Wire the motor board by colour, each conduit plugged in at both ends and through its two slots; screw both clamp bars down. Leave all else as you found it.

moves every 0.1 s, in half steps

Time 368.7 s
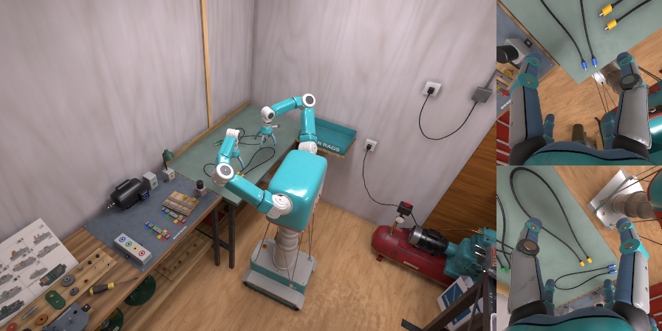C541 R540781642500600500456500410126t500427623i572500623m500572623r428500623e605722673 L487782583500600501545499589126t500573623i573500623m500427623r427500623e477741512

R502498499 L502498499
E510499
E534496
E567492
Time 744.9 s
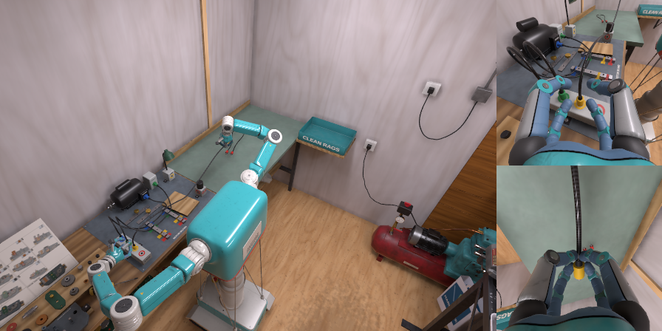C541 R474777624491595529484470594014t500489623i509500622m500517623r482500624e548750606 L362800453518538590576436511035t500524623i524500623m500475623r476500623e402765355

R510476513 L523386512455510523500
R507480508 L534408520460510518500
R506484506 L538428527465510515500
R504486507 L538438531467508514500e435564527
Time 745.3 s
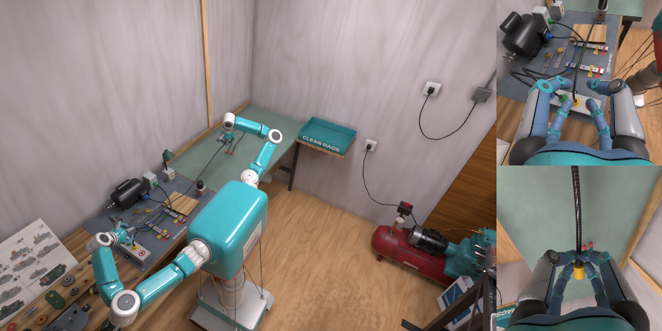C541 R476773626491595529484470594014t500489623i509500622m500517623r482500624e547750606 L370781457518566573586453521035t500524623i524500623m500476623r476500623e401759358

R504488507 L538440536468508513500e416558554
R505490504 L540444539470508512500e407544580
R505490504 L543452547468510513500e406522606
R505490504 L542476566464514513500
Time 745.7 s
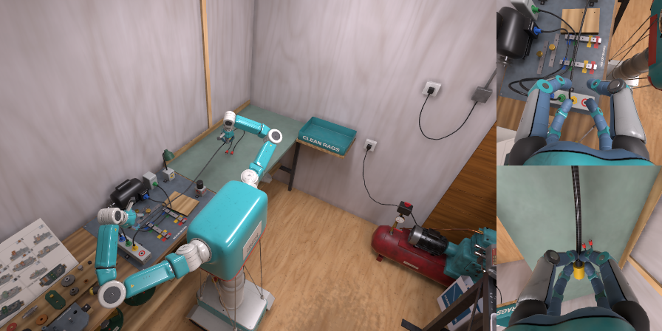C541 R476771627491595529484470594014t500489623i509500622m500517623r482500624e547749606 L379772466515583554591468524035t500524623i524500623m500476623r476500623e381768375

R503490505 L539498586460516511500
R503492505 L541512601458518512500e446458657
R504492503 L543518609458518512500e468448663
L545520612466514510500e488452649
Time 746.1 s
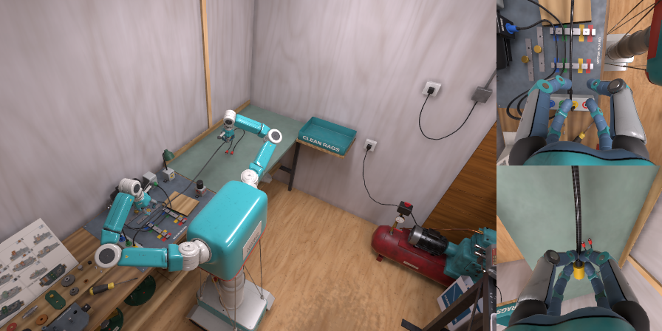C541 R476770628491595529484470594014t500489623i509500622m500517623r482500624e547749606 L387775488513597523596483520035t500524623i524500623m500476623r476500623e369760409

L546522610481510506500e502468630
L546526607492506502500
L550530605498502501500
L555532598
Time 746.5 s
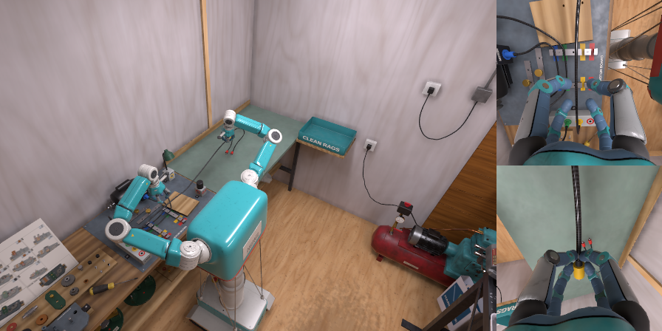C541 R476770628491595529484470594014t500489623i509500622m500517623r482500624e547749606 L397782512511598515597486518035t500524623i524500623m500476623r476500623e371756436

L558532591
L541522560
L518508524
hold
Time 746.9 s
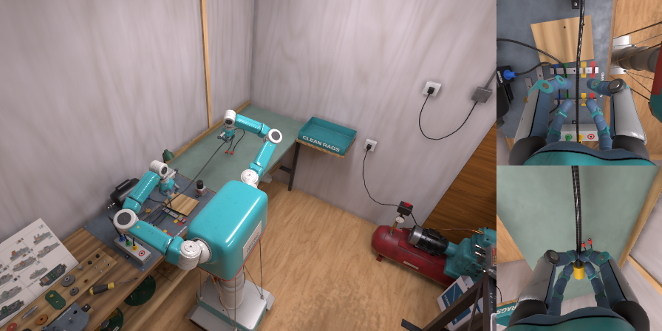C541 R476770628491595529484470594014t500489623i509500622m500517623r482500624e547749606 L404787523511598516597486518035t500524623i524500623m500476623r476500623e374757450

hold
R503498501
hold
hold
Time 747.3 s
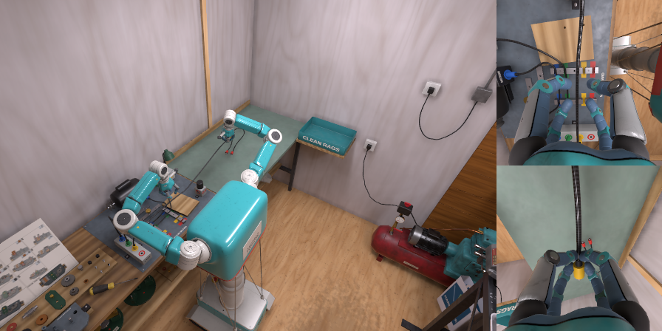C541 R477770628491595529484470594014t500489623i509500622m500517623r482500624e547749606 L404786522511598516597486518035t500524623i524500623m500476623r476500623e374757449

L502512503498502501500
L503528510
L505534513498504501500
L503532510497504504500
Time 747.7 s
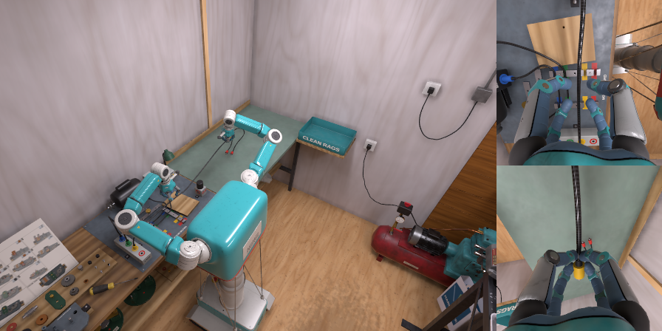C541 R476770628491595529484470594014t500489623i509500622m500517623r482500624e547749606 L404793525511598514598487516035t500524623i524500623m500476623r476500623e374760451

L504528507
L505526504
L503522501500502500500
L500516500
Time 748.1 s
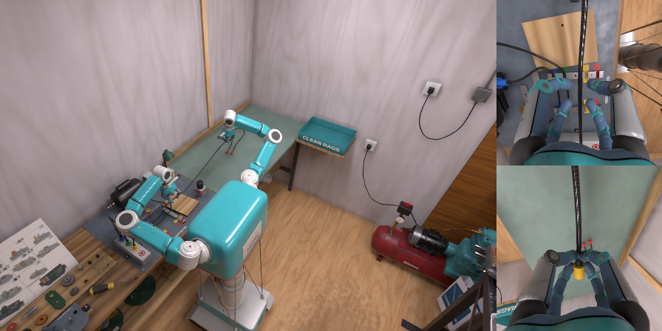C541 R477770628491595529484470594014t500489623i509500622m500517623r482500624e547749606 L405799525510599514598488515035t500524623i524500623m500476623r476500623e374763452

L502510499
L502504499
L502500499
hold
hold
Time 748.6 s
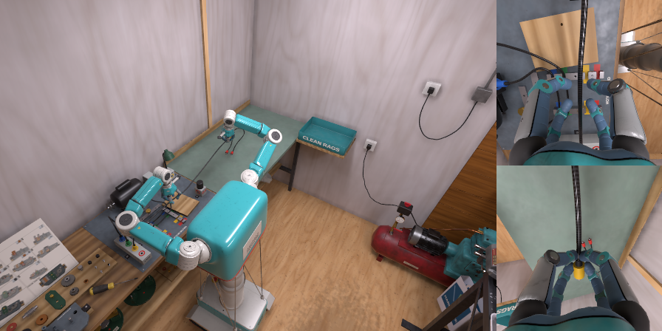C541 R477770628491595529484470594014t500489623i509500622m500517623r482500624e547749606 L405800525510599514598488515035t500524623i524500623m500476623r476500623e374764452

L502500499t500496500i496500500m500504500r505500500
Lt500488500i488500500m500512500r512500500
L503500498
Lt500495500i495500500m500505500r506500499
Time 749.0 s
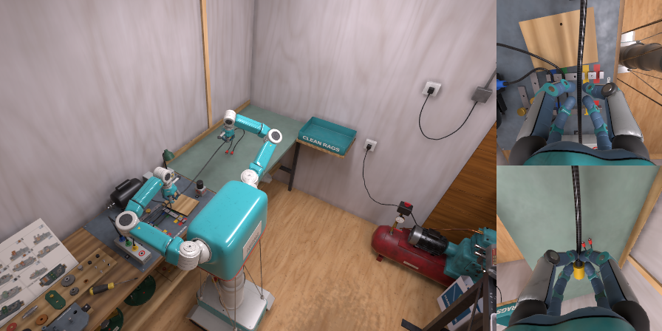C541 R477770628491595529484470594014t500489623i509500622m500517623r482500624e547749606 L405801525510599514598488515016t500514623i515500624m500485623r485500624e374764452

Lt500496500i495500500m500505500r504500499
Lt500497498i494500497m500506497r507500497
Lt500492496i488500494m500511494r512500494
Lt500489494i484500491m500515491r516500491
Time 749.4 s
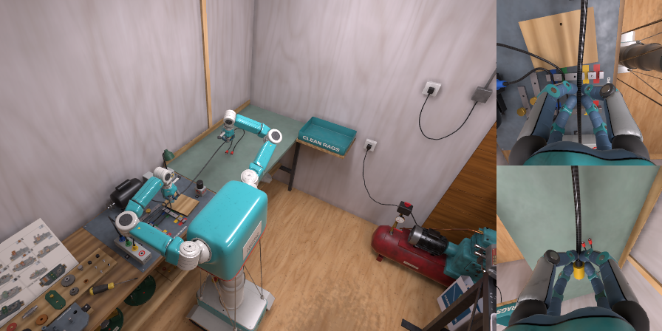C541 R477770628491595529484470594014t500489623i509500622m500517623r482500624e547749606 L405801525510599514598488515012t500512623i513500623m500487623r488500623e374764452

Lm500514492r515500492
hold
hold
R498504492 L498504492497514499500
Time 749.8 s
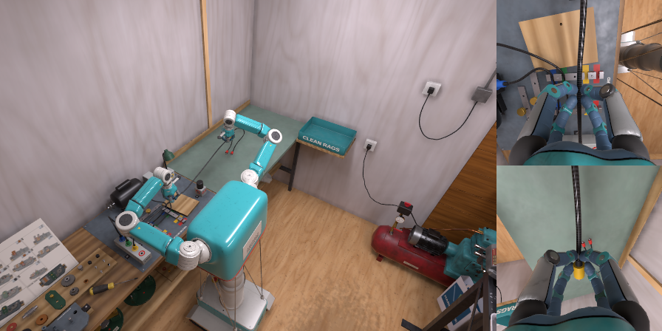C541 R476770628491595529484470594014t500489623i509500622m500517623r482500624e547749606 L405801525510599513598488513010t500511622i512500622m500488622r490500622e374764452

R494512481 L494510485495530498500
R490520474499500498500 L491520480491548496500
R489528467496500497500 L488530475487562493500
R487538464494500497500 L487536468483564494500
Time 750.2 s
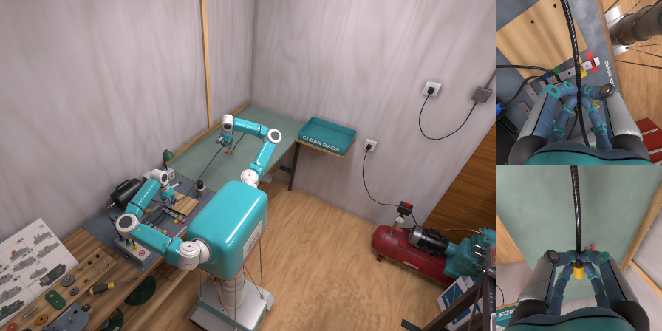C541 R474775623492596528484471594014t500489623i509500622m500517623r482500624e546749606 L403805521516599503597485482009t500511622i512500622m500488622r490500622e373768452

R486542459 L487542464478558494500e502512508
R484542456496500497500 L486544462479540496500e500496500
R485542453494500497500 L485544458481526499500e495500487
R481540451494500497500 L482544453484516500500e492502482
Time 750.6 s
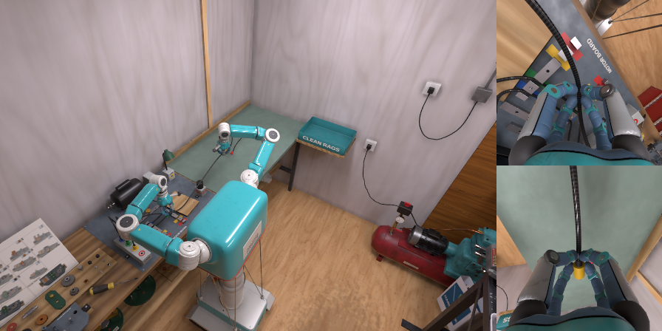C541 R470786612494597524483476596014t500489623i509500622m500517623r482500624e544750608 L399817511516597481585476454009t500511622i512500622m500488622r490500622e373770452

R481534451496500497500 L480540452484512500500e491500475
R481526451496500497500 L480532452486512499500e492504482
R480524452 L480526452487510498500e491498475
R478528457496502497500 L480518452490506499500e491484471
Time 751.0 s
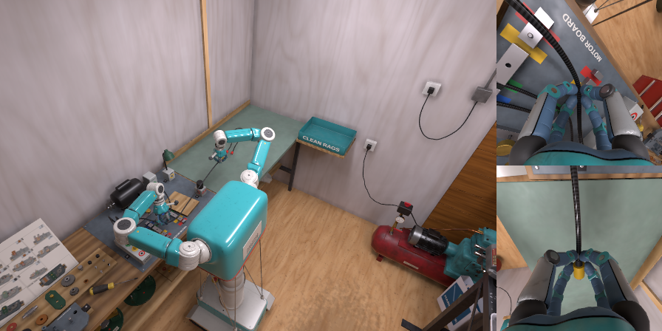C541 R466792602496597522483478596014t500489623i509500622m500517623r482500624e537750611 L395823502516594471582471450009t500511622i512500622m500488622r490500622e371770447

R480534461496502497500 L478506453497504502500
R483548466494500497500 L477500455
R482558471493500495500 L476498458
R484566475493500495500e465510511 L478498462506490503500
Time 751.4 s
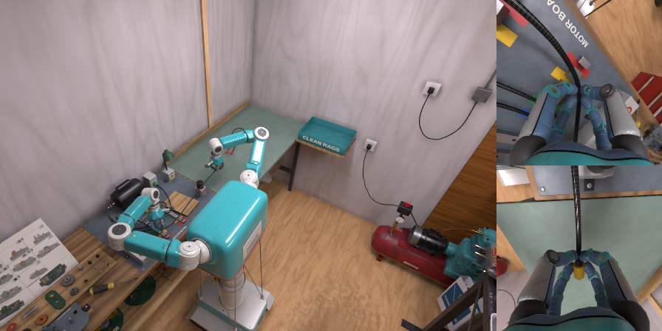C541 R461805594500599517483483597014t500489623i509500622m500517623r482500624e529752614 L389825491515594470582471450009t500511622i512500622m500488622r490500622e369768438

R486570478493500495500 L479502463513478507500
R486568480493500495500 L481510467519466513500
R488568484491500496500 L483516473521456518500
R490562487493500495500 L485518481522452519500
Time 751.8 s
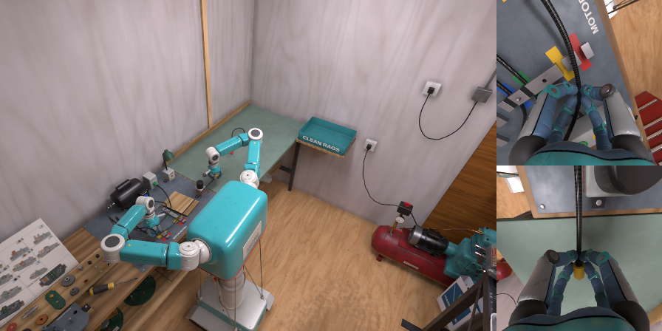C541 R458821590503599511483490598014t500489623i509500622m500517623r482500624e521756616 L385828485510599487595486472009t500511622i512500622m500488622r490500622e367767423

R494552490494500497500 L488518486522454519500
R497536490 L488516491516464516500
R499520494497500499500 L490510494510476513500
R498508497 L492504498504488507500
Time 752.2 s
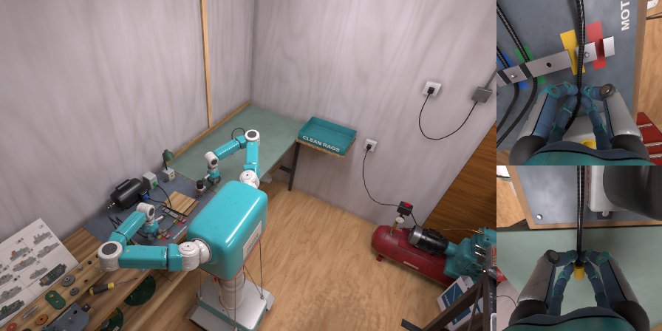C541 R457828588505600508482493598014t500489623i509500622m500517623r482500624e517760617 L382831484501600499600499494009t500511622i512500622m500488622r490500622e367768414

R499502498 L496500497502494503500
hold
L502498499500500500500
hold
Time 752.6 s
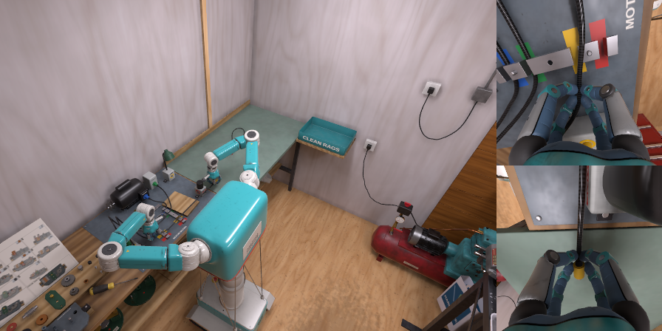C541 R457829588505600508482493598014t500489623i509500622m500517623r482500624e517760617 L381832484500600500600500496009t500511622i512500622m500488622r490500622e367768413

hold
R497500504 L497500502
R496504509 L493504504
R496506509 L493508504
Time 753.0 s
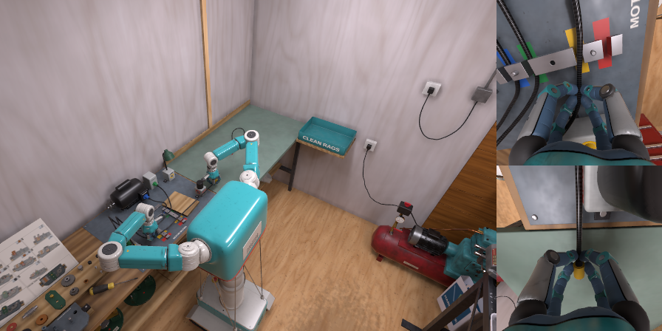C541 R456829589505600508482493598014t500489623i509500622m500517623r482500624e516761618 L380832484500600500600500496009t500511622i512500622m500488622r490500622e367769414

R497508504 L495510503
R498508501 L498510501
R501508502 L500510500
R503508501 L499510498
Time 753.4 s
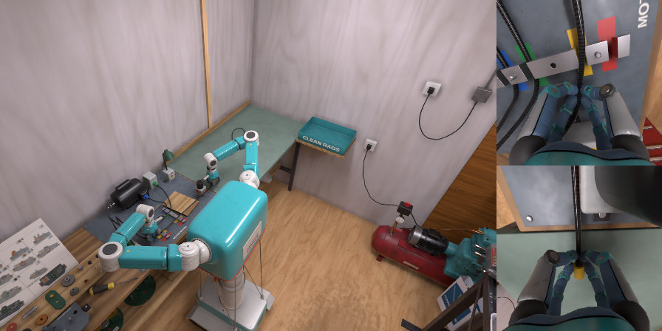C541 R456832589505600508482493598014t500489623i509500622m500517623r482500624e516762618 L380835485500600500600500496009t500511622i511500622m500488622r490500622e367770415

R502508499 L499510498
L499508498
R501502502 L499506498
hold
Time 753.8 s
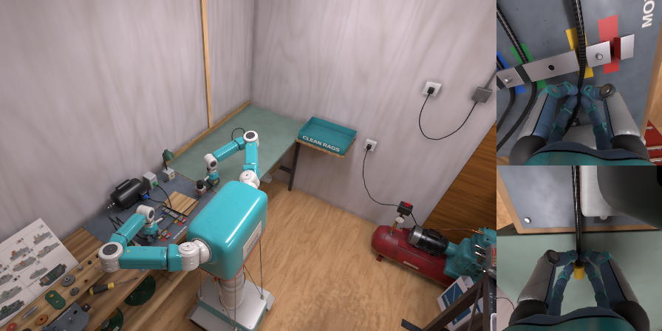C541 R456834589505600507482494598014t500489623i509500622m500517623r482500624e515763618 L380837485500600500600500496009t500511622i511500622m500488622r490500622e367771415

hold
hold
L497500499500518500500
L497500502500538500500
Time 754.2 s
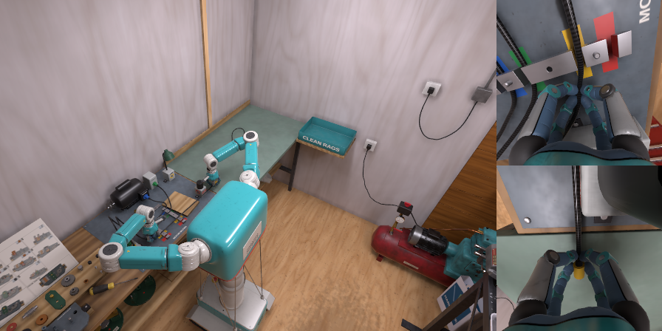C541 R456834589505600507482494598014t500489623i509500622m500517623r482500624e515763618 L380837485501600500599499486009t500511622i511500622m500488622r490500622e367772415

R500496500 L496498505501546502500
L496498505501548502500
R501496497 L497498506500550500500
L495498507500548500500t500492496i487500493m500513494r513500493
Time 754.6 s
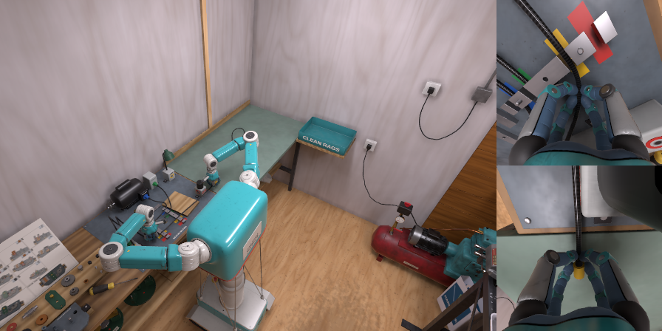C541 R456833589505600508482493598014t500489623i509500622m500517623r482500624e515763618 L379837487500600500587500451009t500511622i511500622m500488622r490500622e367772416

L497496506500536500500t500496497i492500495m500507496r508500496
L499494503500520500500t500504500i503500499m500497500r497500500
L499486498t500510501i510500501m500490501r489500501
L501476497t500511501i512500501m500489501r487500501
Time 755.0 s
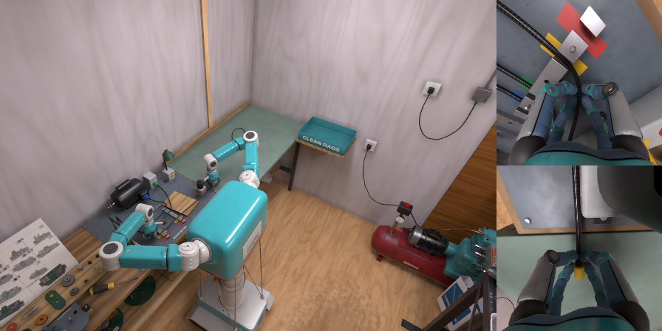C541 R456833589505600508482493598014t500489623i509500622m500517623r482500624e515763618 L378835487500600500580500440019t500517622i515500622m500485622r485500622e367772416

L508468498t500511501i513500502m500488502r487500501
L517464502t500504501i506500501m500494501r494500501
R500498500 L528462505t500501500i501500500m500498500
L533464506t500499500i499500500r501500500
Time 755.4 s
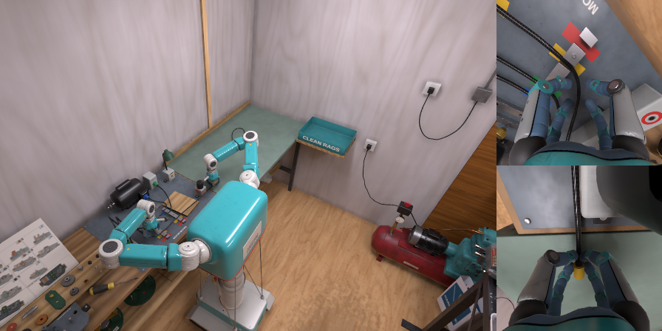C541 R455833589505600508482493598014t500489623i509500622m500517623r482500624e515763618 L382828488500600500580500440033t500523623i523500623m500477623r476500623e367768417

L525476504t500499500m500501500
L510488501r501500500
L504496500
hold
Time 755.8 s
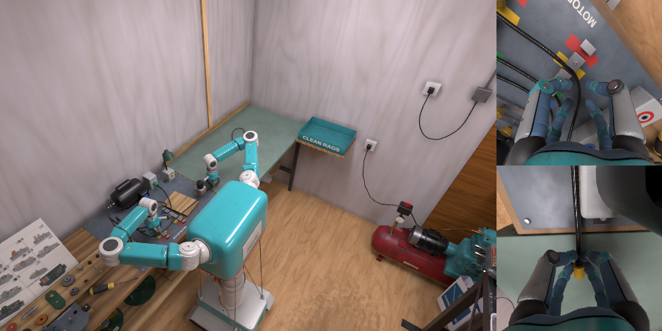C541 R455834589505600508482493598014t500489623i509500622m500517623r482500624e515763618 L385826488500600500580500440031t500522623i522500623m500478623r477500623e367767418

hold
hold
L520498523503520501500t500491500i492500500m500508500r508500500
L538498547506540499500t500488500i488500500m500512500r512500500
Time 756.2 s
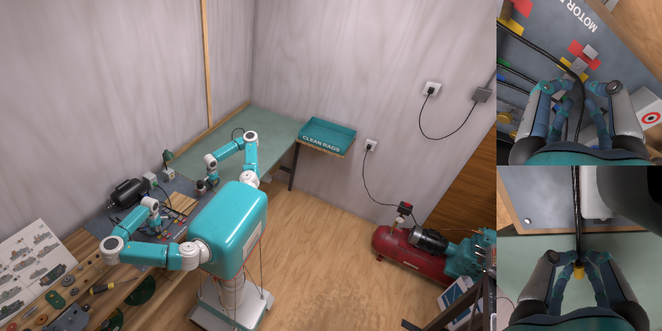C541 R455833589505600508482493598014t500489623i509500622m500517623r482500624e515763618 L388826492500600502574501432025t500519624i520500623m500480623r480500624e367767420

R503498501 L544496558506546499500t500489500i488500500m500512500r512500500
R504498503 L543498556506546499500t500496498i494500497m500506497r507500497
L545498555508548498500t500497500i497500500m500503500r504500500
R505496504 L545502555508548498500t500497499i496500498m500504498r505500498
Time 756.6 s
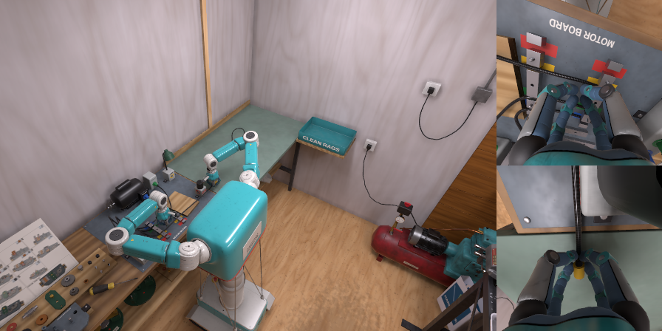C541 R456834589505600508482493598014t500489623i509500622m500517623r482500624e515763618 L397826504503600506545504411009t500511623i511500622m500489622r489500623e368769433

L539510554506546499500t500493497i491500496m500509496r509500496
L535514549506542499500t500499500i499500500m500501500r501500500
L522510531504526500500t500498499i498500499m500502499r503500499
L510502510503510501500t500502502i502500502m500498502r498500502
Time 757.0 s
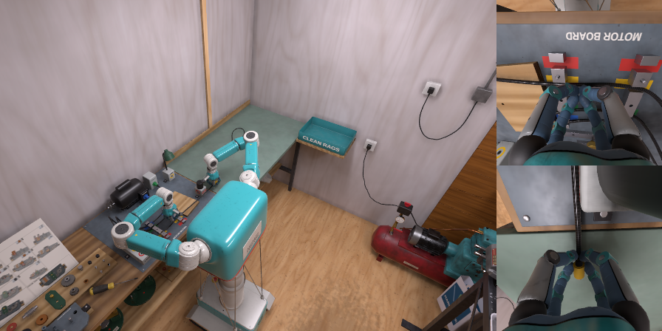C541 R456833590505600508482493598014t500489623i509500622m500517623r482500624e516763618 L403829513505600508522507403004t500509622i509500622m500491622r492500622e370773443

L503498501t500501501
hold
hold
hold
R498498501 L503506498
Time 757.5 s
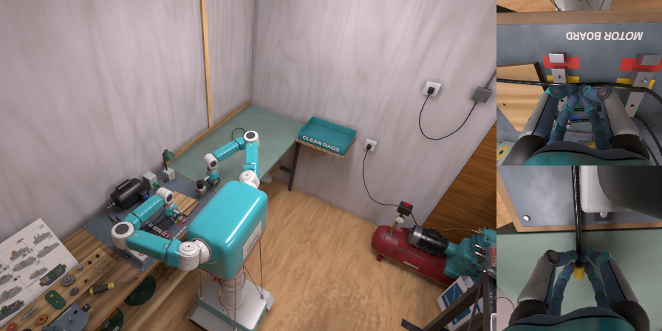C541 R456833590505600508482493598014t500489623i509500622m500517623r482500624e516763618 L403829513505599509521507402006t500510623i510500623m500490623r490500623e370773443

R495498503 L505516497
L503518496
L501516497
L502514499
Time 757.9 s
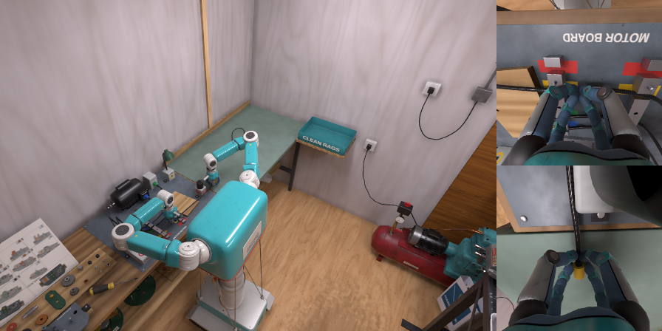C541 R455833590505600508482493598014t500489623i509500622m500517623r482500624e515763618 L403833513505599509521507403006t500510623i510500623m500490623r490500623e370775443

L500512500
L500508500
L500504500
hold
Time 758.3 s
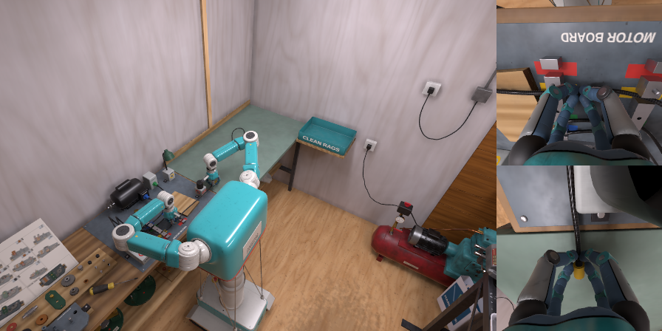C541 R455833590505600508482493598014t500489623i509500622m500517623r482500624e515763618 L403835513505599509521507402006t500509623i510500623m500490623r490500623e370777443

hold
Lt500501500
R500494500502500499500
R501474493509500495500
R498452485516500491500
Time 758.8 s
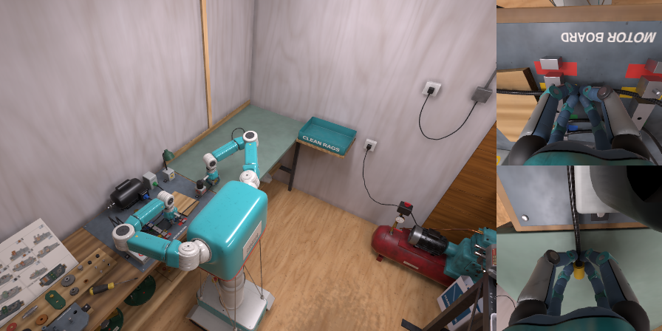C541 R455831590506599510482491598014t500489623i509500622m500517623r482500624e514762618 L403835513505599509521507402006t500510623i510500623m500490623r490500623e370777443

R498442480518498487500
R497442479518498487500
R496442477520498486500
R492438477519496485500e438468484
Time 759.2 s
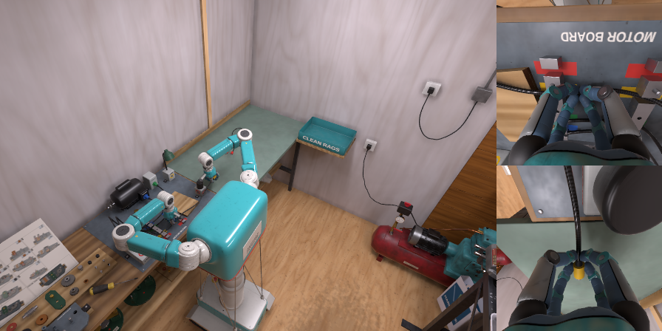C541 R454819586515596525479479595014t500489623i509500622m500517623r482500624e503758616 L403835513505600509521507402006t500510623i510500623m500490623r490500623e370777443

R485434477521494484500e432458476
R479432475522494483500e428446465
R473432476521492481500e428436453
R467432477521490481500e433432446
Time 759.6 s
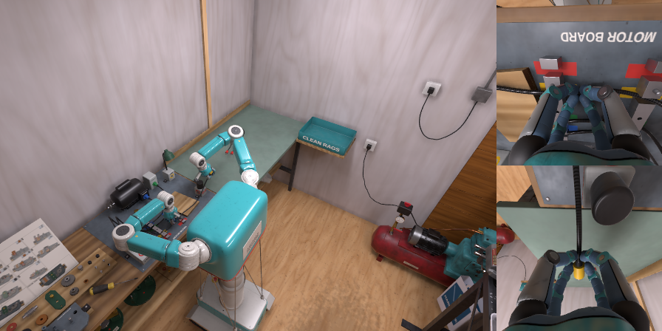C541 R450804581526588541471467590014t500489623i509500622m500517623r482500624e488746609 L403836513505599509521507402006t500510623i510500623m500490623r490500623e370777443

R456444488520486482500e441438444
R447458500514482485500e452450447
R437476515508478486500e463460454
R432492527502474487500e467474461
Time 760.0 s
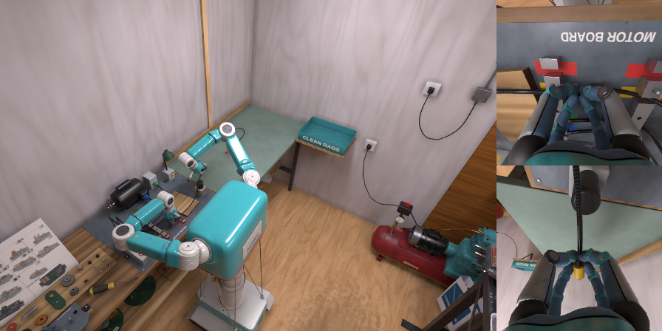C541 R438795582530579554455462581014t500489623i509500622m500517623r482500624e477734597 L403835513505599509521507402006t500510623i510500623m500490623r490500623e370776443

R434508533495470487500e474484471
R437522535489466488500e479494480
R445536538484466488500e483514498
R451546539481464487500e485534513
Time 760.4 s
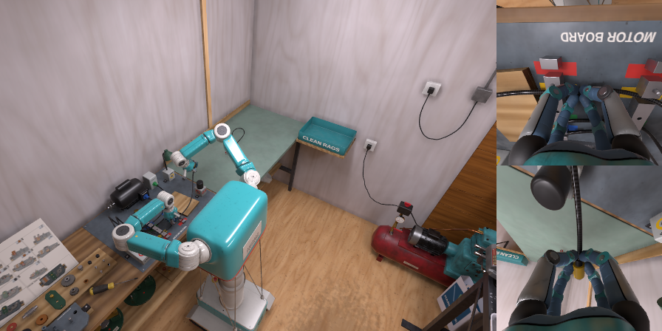C541 R425799588526579555436471571014t500489623i509500622m500517623r482500624e471734593 L403835513505599509521507402006t500510623i510500623m500490623r490500623e370776443

R455556539480464486500e484542516
R460560534481464483500
R463562528485462481500
R465566524486460480500
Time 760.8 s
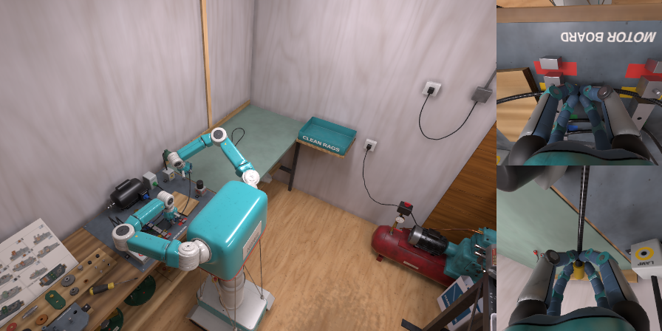C541 R415812597522584549417490554014t500489623i509500622m500517623r482500624e467744596 L403835513505599509521507402006t500510623i510500623m500490623r490500623e370777443

R467566519489458476500 Lt500499500
R467560511492458474500
R464550504496456472500
R461540497500454472500e456534467
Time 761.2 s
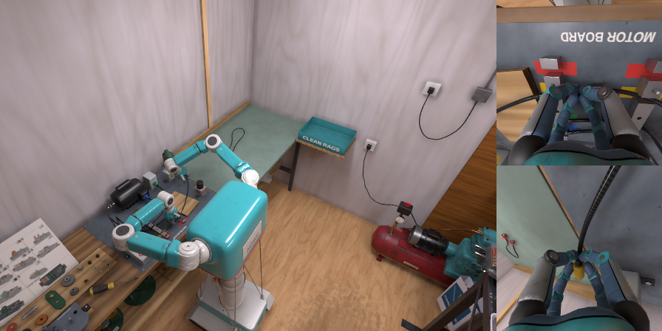C541 R406828600523583550403514521014t500489623i509500622m500517623r482500624e458755593 L403835513505599509521507402006t500509623i510500623m500490623r490500623e370777443

R462526489501458474500e458526462
R462516482501464477500e460526461
R467510477501470481500e465522462
R471504477500476484500 Le500494500
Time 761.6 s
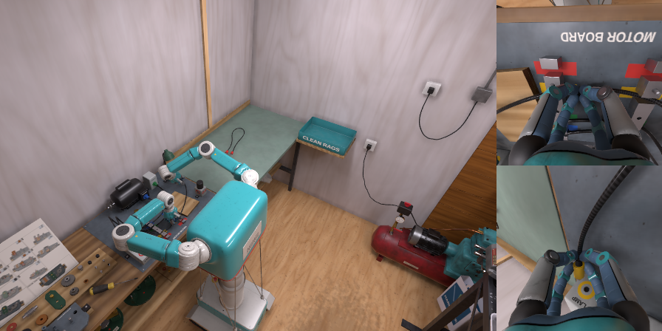C541 R398833597523579557405531495014t500489623i509500622m500517623r482500624e450760585 L403836513505599509521507402006t500509623i510500623m500490623r490500623e370777443

R482498485501484490500
R493496492
R499498498500498500500
Lt500501500
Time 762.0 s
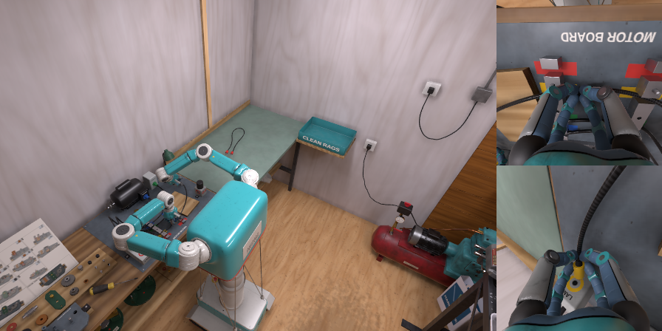C541 R395833595522578559407536488014t500489623i509500622m500517623r482500624e447761581 L403835513505599509521507403006t500510623i510500623m500490623r490500623e370776443

R502496499500500500500
hold
hold
R498492508 Lt500499500
R494488515499502498500
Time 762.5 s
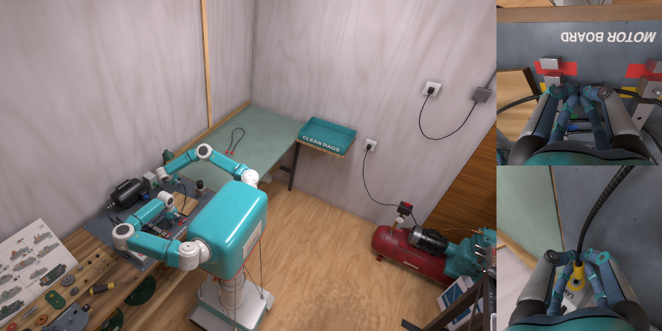C541 R395832596523578559407536488014t500489623i509500622m500517623r482500624e447761582 L403835513505599509521507403006t500510623i510500623m500490623r490500623e370776443

R495490512
R498494505
hold
R501496502
hold
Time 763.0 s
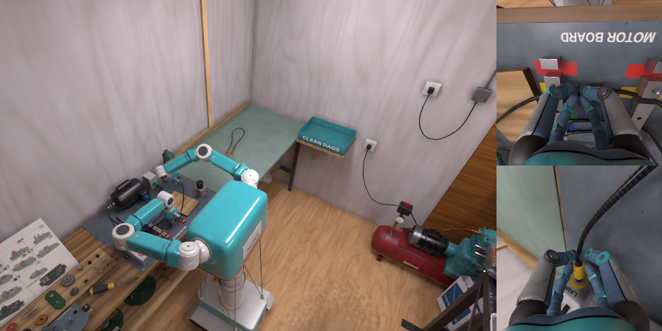C541 R394832598524578558408536489014t500489623i509500622m500517623r482500624e447762581 L403835513505599509521507402006t500510623i510500623m500490623r490500623e370776443

hold
hold
R498498501
R493498504 Lt500500499
R491496505
